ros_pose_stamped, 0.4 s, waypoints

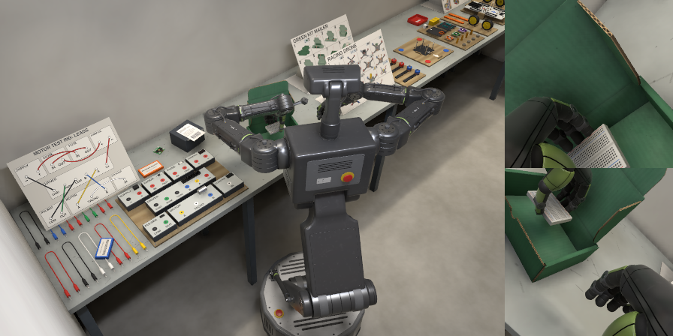R 418 -142 978, -1 -1 -100, 77 64 -1, 75, tips 15 2 124, 21 92 126, 4 92 125, -13 93 121, -28 93 108. L 477 76 940, 0 -1 -100, -98 -20 0, 50, tips 16 -17 124, 21 -83 125, 4 -82 125, -12 -80 121, -28 -79 109. Base. Camera -1082 425 2212, 71 -10 -69, -17 -98 -3
right_pose: {position: {x: 0.4184, y: -0.1421, z: 0.9785}, orientation: {x: -0.422, y: -0.906, z: 0.005, w: 0.004}}
right_gripper: {position: 0.0752}
right_thumb: {thumb_x: 0.0153, thumb_y: 0.0016, thumb_z: 0.1244}
right_index: {index_x: 0.0212, index_y: 0.0917, index_z: 0.1255}
right_middle: {middle_x: 0.0040, middle_y: 0.0918, middle_z: 0.1253}
right_ring: {ring_x: -0.0127, ring_y: 0.0927, ring_z: 0.1213}
right_little: {little_x: -0.0275, little_y: 0.0934, little_z: 0.1077}
left_pose: {position: {x: 0.4765, y: 0.0761, z: 0.9403}, orientation: {x: 0.774, y: -0.633, z: 0.005, w: 0.003}}
left_gripper: {position: 0.0504}
left_thumb: {thumb_x: 0.0164, thumb_y: -0.0169, thumb_z: 0.1243}
left_index: {index_x: 0.0208, index_y: -0.0825, index_z: 0.1252}
left_middle: {middle_x: 0.0041, middle_y: -0.0821, middle_z: 0.1254}
left_ring: {ring_x: -0.0122, ring_y: -0.0805, ring_z: 0.1212}
left_little: {little_x: -0.0277, little_y: -0.0788, little_z: 0.1095}
base: {forward: 0.0000, left: 0.0000, turn_left: 0.000}

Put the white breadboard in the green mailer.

right_pose: {position: {x: 0.4187, y: -0.1419, z: 0.9783}, orientation: {x: -0.422, y: -0.906, z: 0.006, w: 0.004}}
right_gripper: {position: 0.0754}
right_thumb: {thumb_x: 0.0152, thumb_y: 0.0017, thumb_z: 0.1243}
right_index: {index_x: 0.0214, index_y: 0.0908, index_z: 0.1254}
right_middle: {middle_x: 0.0040, middle_y: 0.0920, middle_z: 0.1254}
right_ring: {ring_x: -0.0127, ring_y: 0.0923, ring_z: 0.1213}
right_little: {little_x: -0.0276, little_y: 0.0931, little_z: 0.1077}
left_pose: {position: {x: 0.4744, y: 0.0789, z: 0.8764}, orientation: {x: 0.771, y: -0.636, z: 0.003, w: 0.003}}
left_gripper: {position: 0.0359}
left_thumb: {thumb_x: 0.0155, thumb_y: -0.0309, thumb_z: 0.1223}
left_index: {index_x: 0.0207, index_y: -0.0746, index_z: 0.1245}
left_middle: {middle_x: 0.0042, middle_y: -0.0779, middle_z: 0.1249}
left_ring: {ring_x: -0.0122, ring_y: -0.0794, ring_z: 0.1212}
left_little: {little_x: -0.0278, little_y: -0.0788, little_z: 0.1095}
base: {forward: 0.0000, left: -0.0001, turn_left: 0.000}
